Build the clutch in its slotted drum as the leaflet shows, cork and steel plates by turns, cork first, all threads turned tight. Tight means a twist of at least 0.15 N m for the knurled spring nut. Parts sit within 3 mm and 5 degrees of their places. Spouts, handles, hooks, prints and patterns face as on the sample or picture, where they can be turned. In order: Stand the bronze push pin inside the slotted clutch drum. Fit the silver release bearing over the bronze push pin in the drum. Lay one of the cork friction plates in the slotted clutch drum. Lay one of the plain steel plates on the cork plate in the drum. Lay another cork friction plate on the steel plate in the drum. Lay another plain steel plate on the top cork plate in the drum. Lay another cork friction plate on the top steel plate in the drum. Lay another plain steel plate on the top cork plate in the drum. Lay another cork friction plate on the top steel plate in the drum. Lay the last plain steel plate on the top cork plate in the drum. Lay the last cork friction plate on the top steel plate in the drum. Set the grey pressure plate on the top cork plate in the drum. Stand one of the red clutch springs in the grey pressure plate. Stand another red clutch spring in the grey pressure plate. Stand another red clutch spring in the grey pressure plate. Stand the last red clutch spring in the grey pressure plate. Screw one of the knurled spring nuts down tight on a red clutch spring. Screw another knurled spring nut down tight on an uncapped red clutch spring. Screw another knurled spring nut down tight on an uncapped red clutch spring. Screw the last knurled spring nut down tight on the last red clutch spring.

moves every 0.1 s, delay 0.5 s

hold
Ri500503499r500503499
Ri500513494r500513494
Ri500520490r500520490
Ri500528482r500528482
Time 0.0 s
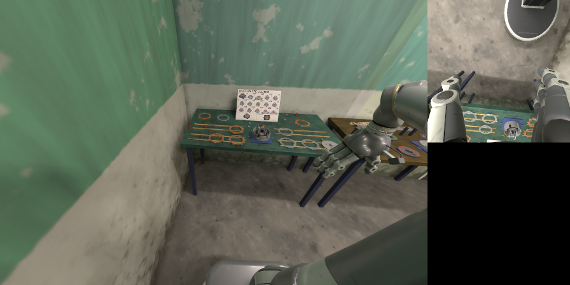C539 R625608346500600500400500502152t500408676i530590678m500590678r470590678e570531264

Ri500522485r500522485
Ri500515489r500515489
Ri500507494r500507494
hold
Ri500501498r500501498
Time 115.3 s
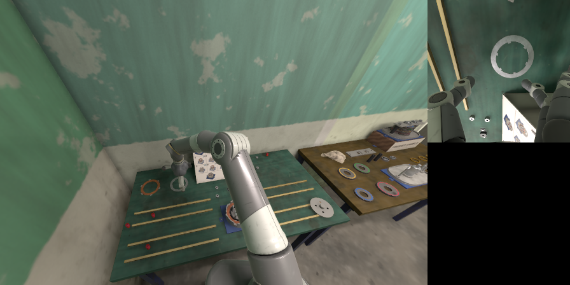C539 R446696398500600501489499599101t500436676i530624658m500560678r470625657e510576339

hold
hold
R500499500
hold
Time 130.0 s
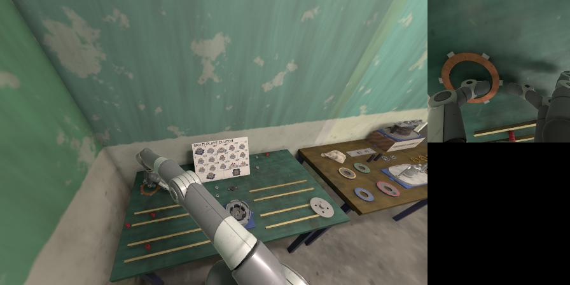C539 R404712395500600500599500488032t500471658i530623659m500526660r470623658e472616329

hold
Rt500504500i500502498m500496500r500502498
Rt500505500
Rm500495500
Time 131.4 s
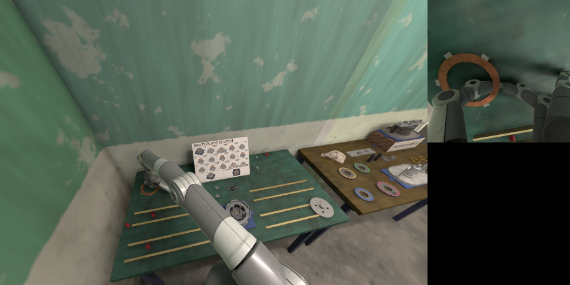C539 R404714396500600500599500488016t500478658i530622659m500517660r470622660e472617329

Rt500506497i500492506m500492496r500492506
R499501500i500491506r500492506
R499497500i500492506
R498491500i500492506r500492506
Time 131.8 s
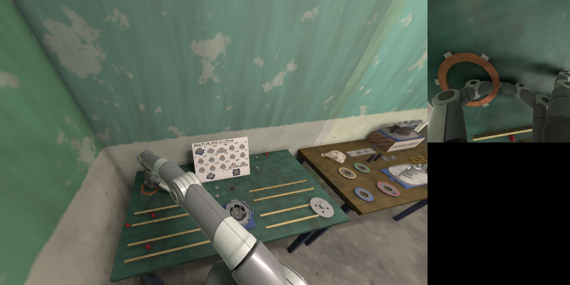C539 R404714396500600500599500488014t500478658i530620661m500516660r470620661e472617329

R499479501i500492505
R502469500i500497502
R512469498500499501500e515457504
R523476495500498500500i500497502
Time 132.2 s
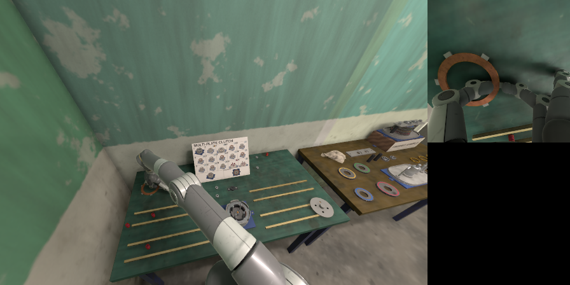C539 R404714395501600500599499488014t500478658i530615665m500516660r470615665e471618329

R531481493500498500500i500497502
R538486490499498500500
R545491488499497500500
R551493487499497500500
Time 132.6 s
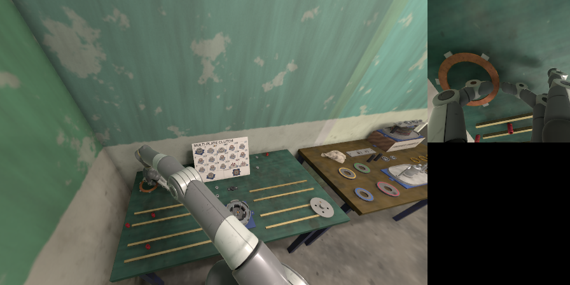C539 R405704395500600500599500488014t500478658i530607671m500516660r470608670e472610329

R553493486499497500500
R553493486499496500500
R553494486499496499500
R554493486500497499500e533471493
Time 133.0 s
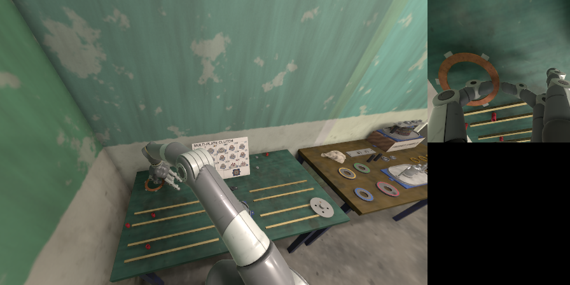C539 R419697392500600500600500492014t500478658i530605672m500516660r470608671e483588330

R553493486500497499500
R554493487499496500500
R553493487499496500500
R553493487499497500500
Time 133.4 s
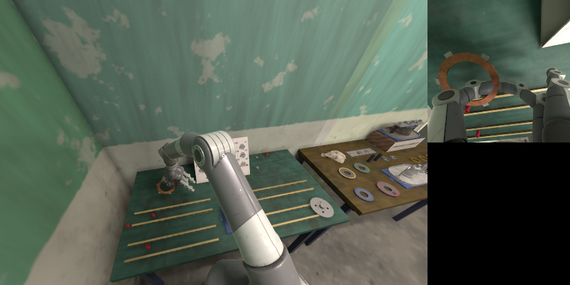C539 R442694386499600500600501497014t500478658i530605672m500516660r470608671e497569328

R552493487499497499500
R553493487499497499500
R553493487499497500500
R553493487500496500500e530485485
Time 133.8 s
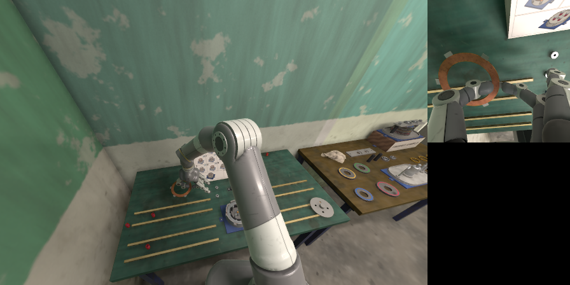C539 R466691381499600501600501503014t500478658i530605672m500516660r470608671e512556324

R553493486500496500500
R552494486499497500500
R552495485499497499500
R552497483499497499500
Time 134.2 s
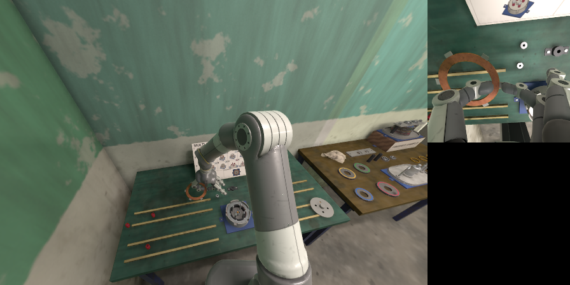C539 R489688375499600500600501508014t500478658i530605672m500516660r470608671e524547318

R551499480499497500500
R548502479500497500500
R544505478500497500500
R535506479500497500500
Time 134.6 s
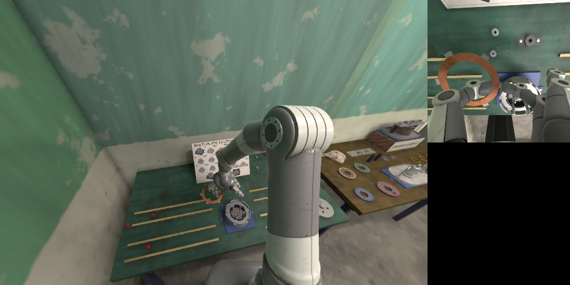C539 R512685369498600500599502513014t500478658i530605672m500516660r470608671e537541311

R526507482
R517506487499499499500e509499497
R509504491
R504502496
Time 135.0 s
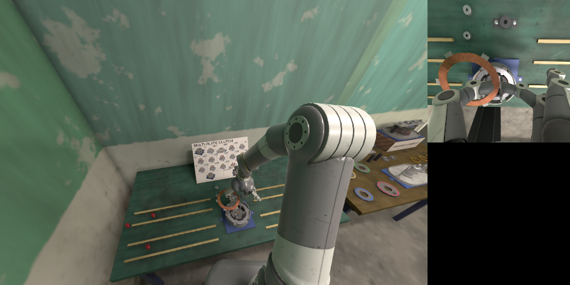C539 R534685360498600500598502518014t500478658i530605672m500516660r470608671e545537303

hold
hold
hold
hold
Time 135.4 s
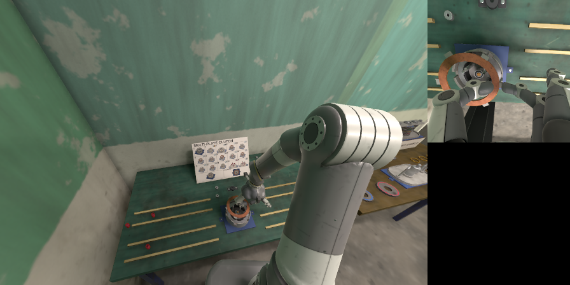C539 R545688353498600500598502521014t500478658i530605672m500516660r470608671e551536300

hold
hold
R500507500501499500500
R500515500
R500518500
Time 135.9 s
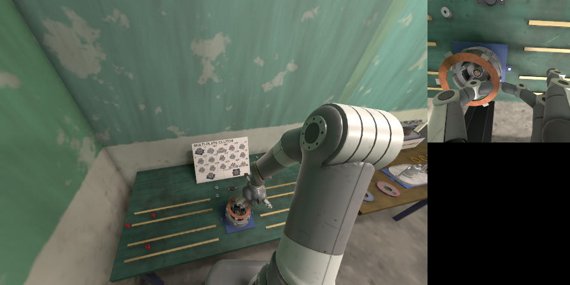C539 R545688353499600499598502521014t500478658i530605672m500516660r470608671e551536300

R500517500500500499500
R500513500
R500509500501500499500
R500507500
R500506499500500499500
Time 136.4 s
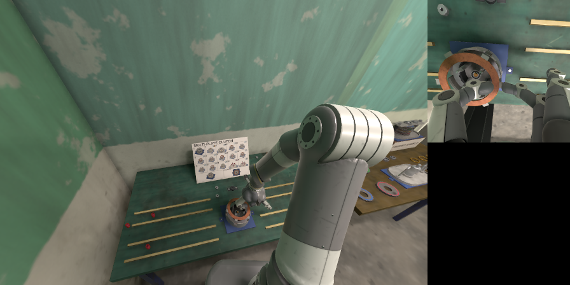C539 R545693353499600500598501522014t500478658i530605672m500516660r470608671e552537303

R500505500
R500504500501500499500
R500503500
hold
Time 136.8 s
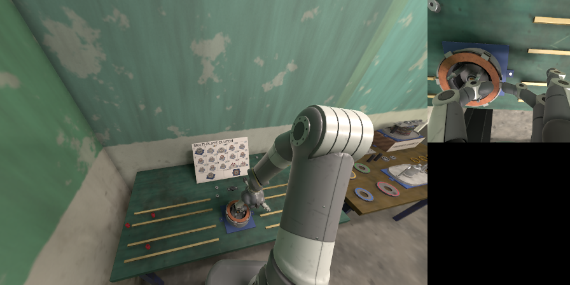C539 R545698353500600500598500522014t500478658i530605672m500516660r470608671e551541309

hold
hold
Rt500504498m500494497
Rt500501499m500498499
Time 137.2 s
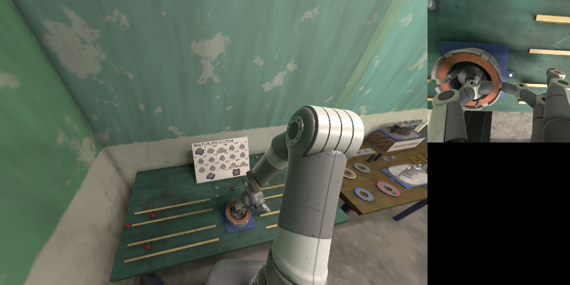C539 R545700353501600501598499522014t500478658i530605672m500516660r470608671e549542311

Rt500499500m500501500
Rt500498500m500502500
Rt500496500m500504500
Rt500493500i500507495m500509500r500506496
Rt500495500i500510493r500507495
Rt500497500i500511492m500506500r500513490
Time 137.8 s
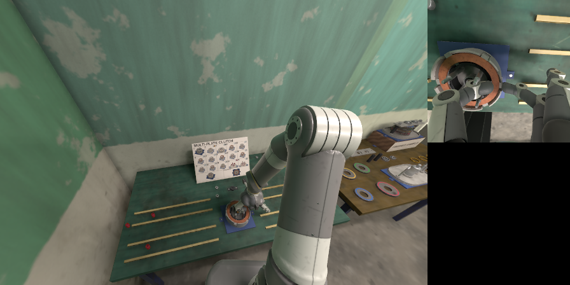C539 R545700353501600501598498522014t500478658i530605672m500515660r470608671e549542311

Ri500511491
Ri500510491r500509492
R500498500i500508493r500505495
R500491500t500501500r500505496
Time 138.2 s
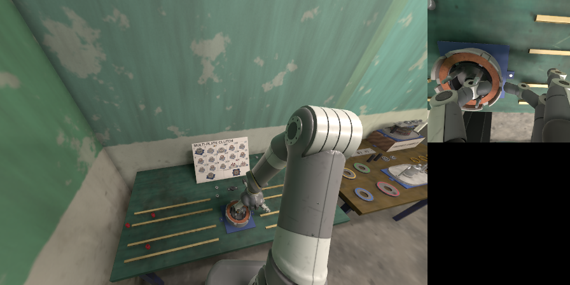C539 R545700353501600501598499522024t500473658i530608670m500521660r470610669e549542311

R500483499i500503498r500503497
R500474499499500500500r500503497
R500469500499500501500r500505496
R500474501r500505496
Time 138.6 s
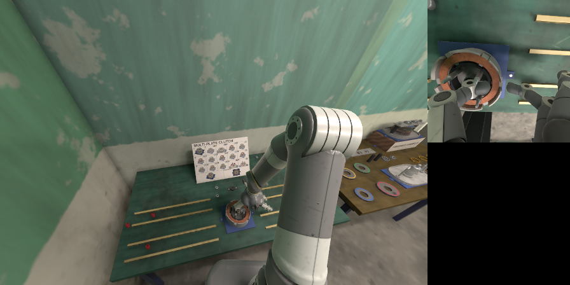C539 R545700353501600501598499522030t500471658i530620660m500525660r470620661e549542311

R500484500499500501500r500508493
R500493500r500504496
hold
R500500500
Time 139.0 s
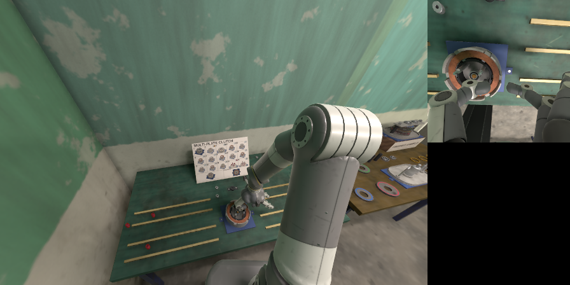C539 R545691353501600501598499522030t500472658i530625657m500525660r470618662e549538304

hold
hold
hold
hold
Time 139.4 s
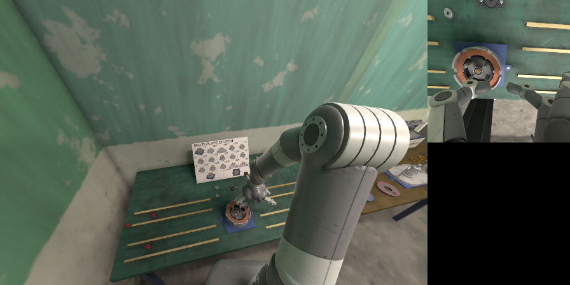C539 R545685353500600500598500522030t500472658i530625657m500525660r470625657e549534297

R510501501500499500500t500497500m500503500
R521502502500498500500
R534504503500497500500t500498500
R544505504500497500500e523505503
R550505504500497500500e527507503
R552506503500497500500
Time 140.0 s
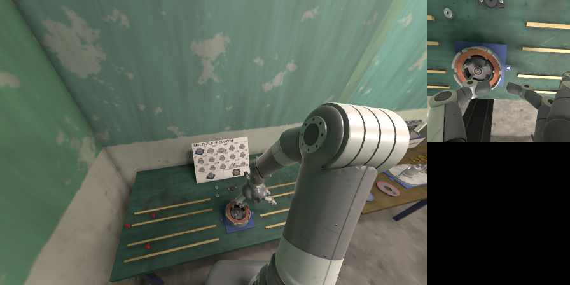C539 R546685353500600500598500522030t500472658i530625657m500525660r470625657e549534297

R552506504500496500500
R551505505500496500500
R552505504501496499500
R552506504501497499500
